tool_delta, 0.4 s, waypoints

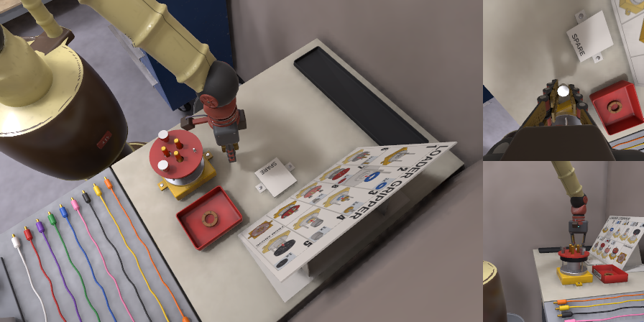R -67 716 353, 1 100 -1, 17 -1 -99, 22. Base. Camera 784, -5 91 41, 100 5 0

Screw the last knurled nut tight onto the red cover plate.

R491501442501500405478 B500500500
